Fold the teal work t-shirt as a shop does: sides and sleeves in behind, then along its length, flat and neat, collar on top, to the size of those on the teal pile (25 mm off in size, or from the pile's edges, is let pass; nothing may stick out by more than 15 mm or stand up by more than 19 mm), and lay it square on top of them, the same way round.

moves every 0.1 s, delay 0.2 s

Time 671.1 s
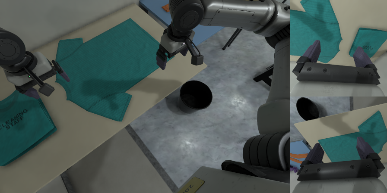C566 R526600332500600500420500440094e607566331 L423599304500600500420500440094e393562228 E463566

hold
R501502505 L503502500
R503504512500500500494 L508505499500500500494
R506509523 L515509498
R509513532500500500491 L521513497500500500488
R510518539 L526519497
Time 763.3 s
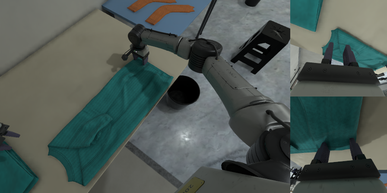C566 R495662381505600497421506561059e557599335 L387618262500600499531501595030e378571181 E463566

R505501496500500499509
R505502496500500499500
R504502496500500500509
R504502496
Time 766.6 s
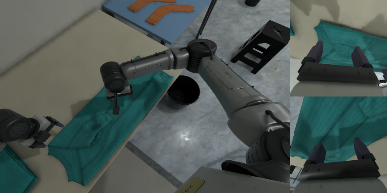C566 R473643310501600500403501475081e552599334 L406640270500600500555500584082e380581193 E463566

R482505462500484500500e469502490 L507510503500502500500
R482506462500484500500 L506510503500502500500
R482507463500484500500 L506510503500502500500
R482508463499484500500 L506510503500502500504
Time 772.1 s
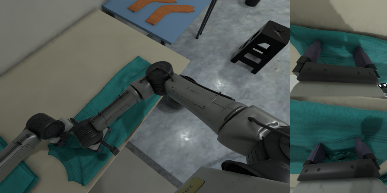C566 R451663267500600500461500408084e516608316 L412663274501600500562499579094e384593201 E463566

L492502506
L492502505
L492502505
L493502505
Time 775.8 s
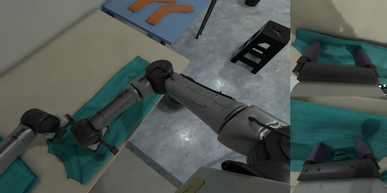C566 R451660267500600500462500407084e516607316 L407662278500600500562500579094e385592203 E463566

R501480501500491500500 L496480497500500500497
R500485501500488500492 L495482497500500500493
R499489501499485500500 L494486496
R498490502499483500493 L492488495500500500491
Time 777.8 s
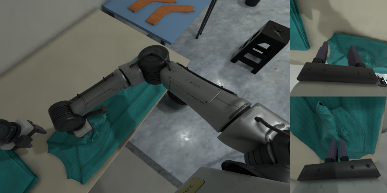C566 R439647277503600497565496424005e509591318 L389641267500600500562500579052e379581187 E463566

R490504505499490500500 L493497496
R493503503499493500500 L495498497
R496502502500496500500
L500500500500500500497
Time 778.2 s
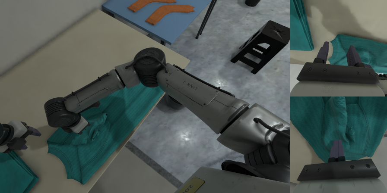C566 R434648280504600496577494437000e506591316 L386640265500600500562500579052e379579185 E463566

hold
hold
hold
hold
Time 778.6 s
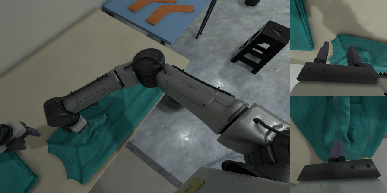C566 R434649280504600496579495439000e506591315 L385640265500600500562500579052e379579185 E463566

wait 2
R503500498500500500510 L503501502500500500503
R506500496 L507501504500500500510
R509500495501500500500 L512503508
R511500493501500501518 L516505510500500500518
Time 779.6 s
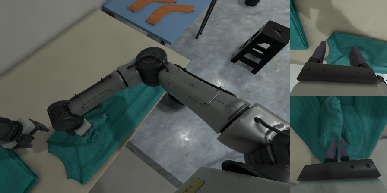C566 R438649277502600498579497439016e508592317 L392642269500600500562500579067e380581189 E463566

R509502494501500501500e503498503 L518513510
R508503495 L517515509500500500504
R507505496 L516518509
R506509496 L515521508501500500503
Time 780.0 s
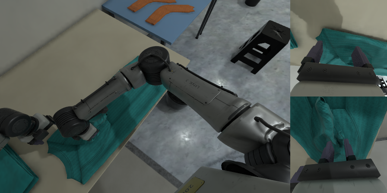C566 R443650274501600500579499438031e510592319 L400647273499600500561501579083e381584196 E463566

R505512497 L513522506e505509512
R503513498 L508521503500500500500
R501516499 L504519502
R500518500 L502517500
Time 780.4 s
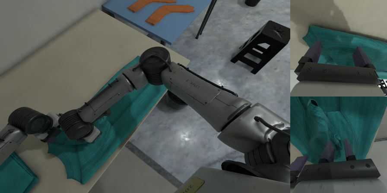C566 R445653272501600500579499438031e511594319 L406655277499600500561500579090e383589201 E463566

R500516500 L501512500
R500512500 L500509500
hold
R500502500
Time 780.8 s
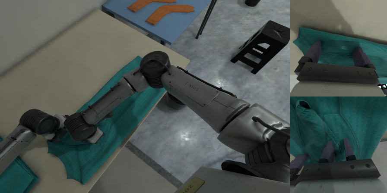C566 R446660272501600500579499438031e512598318 L407662277500600500561500579090e385592202 E463566

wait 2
L500501500
L500502500
hold
L500502500
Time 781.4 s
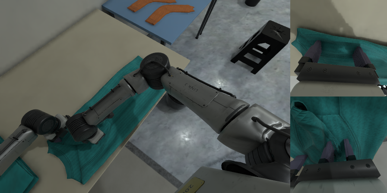C566 R446661272501600500579499438031e512599317 L407663277500600500561500579090e385592202 E463566

hold
L500503500
hold
hold
R500501500500500500469
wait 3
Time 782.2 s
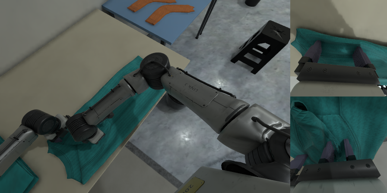C566 R446662272501600500579499438031e512599317 L407663277500600500561500579090e385593202 E463566

hold
hold
hold
hold
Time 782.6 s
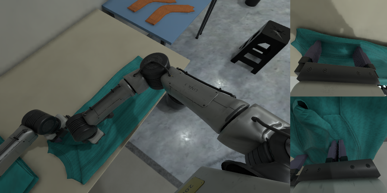C566 R446662272501600500579499438004e512599317 L407663277500600500561500579090e385593202 E463566

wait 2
R501499499500502500500
R501498498500505500500
R501497496500508500500
R502496495500510500500
R502496494500512501500
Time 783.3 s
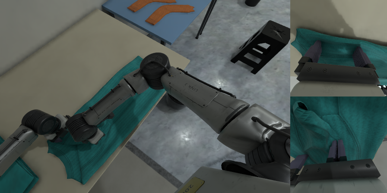C566 R446661272501600500577500436003e512599317 L407663277500600500561500579090e385593202 E463566

R503497494500514501500
R503498493500514500500
R502499493500514500500
R502500493500515500500
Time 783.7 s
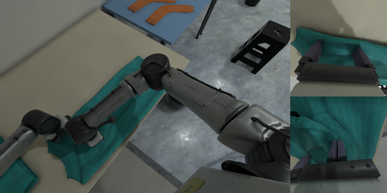C566 R447660270500600500565500424003e512600317 L407663277500600500561500579090e385593202 E463566

R502501493500515500500
R502501493500515500500e498502498
R502500494500515500500
R503500494500514499500
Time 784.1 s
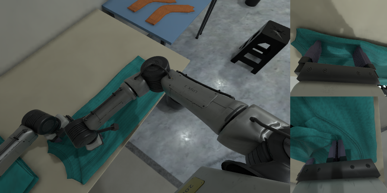C566 R447659267500600500547500412003e512602316 L407663277500600500561500579090e385593202 E463566

R503500494500514499500
R502501493500515500500
R502501494500515500500
R502501494499513500500
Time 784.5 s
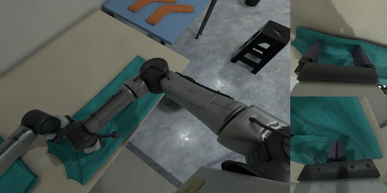C566 R448659264500600501528501404003e511603315 L407663277500600500561500579090e385593202 E463566

R502501495499511500500
R502501496500509500500
R501501497500506500500
hold
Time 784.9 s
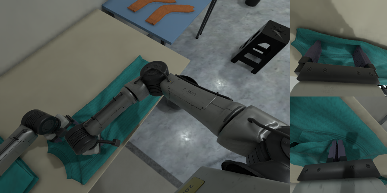C566 R449659262500600500509500400003e512605314 L407663277500600500561500579090e385593202 E463566

hold
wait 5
R501501501500500499513
R500502501499500499527
R500502501
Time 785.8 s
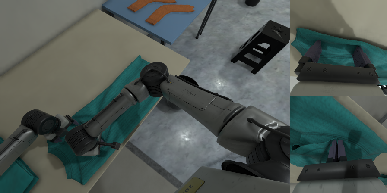C566 R449660262500600500504500400003e512606313 L407663277500600500562500579090e385593202 E463566

R500502502
hold
hold
hold
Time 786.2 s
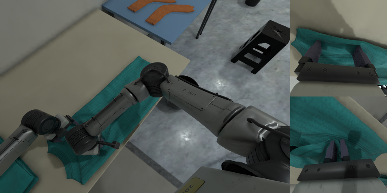C566 R449660262500600500504500400018e512606313 L407663277500600500561500579090e385593202 E463566

hold
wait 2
R500495500500502500500 L500497499500500500497
R500489499500504500504 L500491499500500500493
R500482498501506500500 L499484498
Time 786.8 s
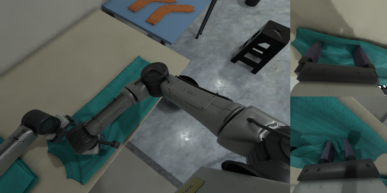C566 R448660262500600500504500400030e512606313 L407663277500600500561500579090e385593202 E463566

R499479497501508500507 L498479498499500500490
R498480494500511500500 L496479497500500499495
R497484492500515500504 L495482496500500499492
R496486488500517500500 L494484493
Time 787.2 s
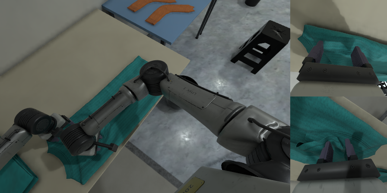C566 R448653261500600500494500400037e511604314 L407656276500600500561500579078e384590201 E463566

R495487483500517500503 L493485492500500500493
R493488480500516500500 L490487491
R491490476500516500503 L488488490500500500493
R490491473500516500500e482500481 L487490489
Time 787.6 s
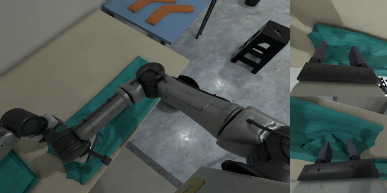C566 R446647256500600500470500405043e508604311 L404649274500600500561500579065e382586197 E463566

R489493469500516500503e481500478 L486492488500500500495
R489495470500515500500 L485495488
R490498471500513500500 L486496489500500500497
R492499477500510500500 L490498491
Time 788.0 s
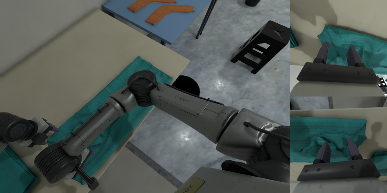C566 R442644244501600500449501414049e500605303 L398646269500600500561500579053e380584192 E463566

R494499484500507500500 L493499494
R497500492 L496500497
hold
R500500500
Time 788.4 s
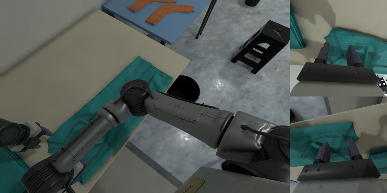C566 R439643236501600500438501421049e495606295 L394645266500600500561500579050e380583187 E463566

hold
R500500501500500501503
R501499506500498501500 L500501501
R503499512500496500508 L501503502
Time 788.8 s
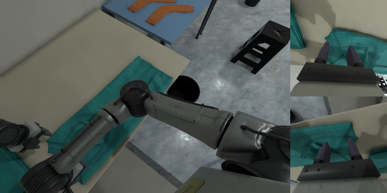C566 R439643236500600500438500421049e494606295 L394645266500600500561500579050e380583187 E463566

R505498521500494500500 L502505503500501500500
R507498527500492500508 L502506503500501500497
R509498533500490500500 L501508504500501501500
R509498536500489500508 L501510504500501501500
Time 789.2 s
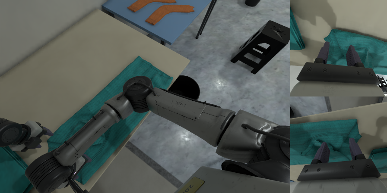C566 R440643242500600500443500418061e497605298 L395646266500600500562500578050e380583188 E463566

R510498538500488500500 L502512504500502500500
R510499537500488500508 L502513503
R511500536500488500500 L501513503500501500500
R511501536500487500506 L501514502500501500500
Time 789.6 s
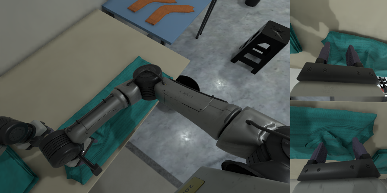C566 R444642257499600500458500409077e505603309 L395651268500600500564500577047e380585189 E463566

R512506538500486500500 L501516502
R512511538500486500503e525494521 L501517501e502504505
R510516529500488500500 L501516501
R505517518500491500500 L501515501
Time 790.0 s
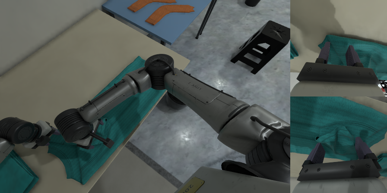C566 R449643272499600500476500403090e515601318 L395657269500600500564500577047e381588191 E463566

R502518506 L500512500
R501516501 L499509499500500500497
R501509499 L500505499
hold
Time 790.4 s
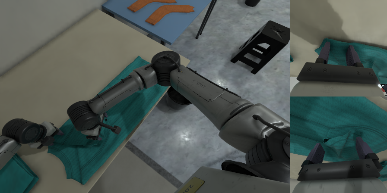C566 R451650278499600500486499401090e521601322 L396662269500600500564500577047e382590193 E463566

hold
R500500500
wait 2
R501505500
R502511499500499499500
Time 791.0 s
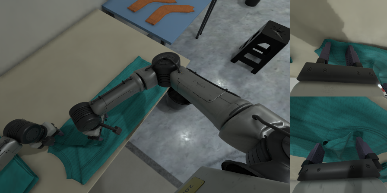C566 R452652278499600500486500401090e521603322 L396663269500600500564500577044e382591193 E463566

R503514499
R503513499
R504512500
R505511500
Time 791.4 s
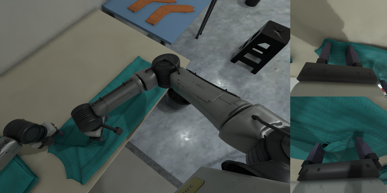C566 R452655278500600500487500401090e521604321 L396663269500600500564500577044e382591193 E463566

R506511499
R507510499501500500500
R506506499
hold
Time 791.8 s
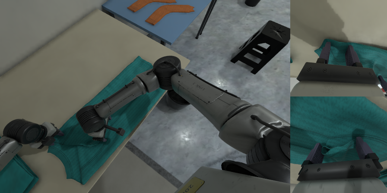C566 R454660278500600500487500401090e523607321 L396663269500600500564500577044e382591193 E463566

R500500500
hold
hold
R500501500 L500501500
R500502500 L500502500
